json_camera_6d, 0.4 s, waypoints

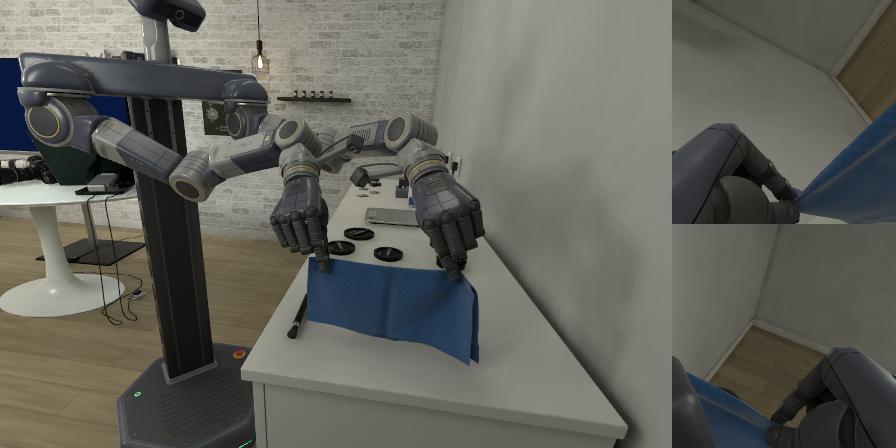R -19 58 494, 27 96 6, -19 11 -98, 0, tips 15 40 125, 16 54 126, 6 45 63, -10 43 56, -22 42 51. L 162 65 451, 33 94 6, 16 -12 98, 0, tips 12 -40 126, 16 -53 126, 6 -45 63, -10 -43 56, -22 -42 51. Camera 346, 3 -95 -31
{"right": {"position": [-0.019, 0.058, 0.494], "rotation": [0.944, -0.252, -0.211, -0.189, 0.111, -0.976], "gripper": 0.000, "thumb": [0.015, 0.040, 0.125], "index": [0.016, 0.054, 0.126], "middle": [0.006, 0.045, 0.063], "ring": [-0.010, 0.043, 0.056], "little": [-0.022, 0.042, 0.051]}, "left": {"position": [0.162, 0.065, 0.451], "rotation": [-0.930, 0.314, 0.188, 0.159, -0.116, 0.980], "gripper": 0.000, "thumb": [0.012, -0.040, 0.126], "index": [0.016, -0.053, 0.126], "middle": [0.006, -0.045, 0.063], "ring": [-0.010, -0.043, 0.056], "little": [-0.022, -0.042, 0.051]}}

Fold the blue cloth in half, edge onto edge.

{"right": {"position": [-0.019, 0.058, 0.492], "rotation": [0.944, -0.253, -0.213, -0.190, 0.112, -0.975], "gripper": 0.000, "thumb": [0.016, 0.053, 0.121], "index": [0.018, 0.040, 0.121], "middle": [0.006, 0.045, 0.063], "ring": [-0.011, 0.043, 0.055], "little": [-0.021, 0.041, 0.052]}, "left": {"position": [0.161, 0.066, 0.450], "rotation": [-0.930, 0.315, 0.189, 0.160, -0.117, 0.980], "gripper": 0.000, "thumb": [0.015, -0.055, 0.121], "index": [0.019, -0.040, 0.122], "middle": [0.006, -0.045, 0.063], "ring": [-0.010, -0.043, 0.056], "little": [-0.021, -0.042, 0.051]}}
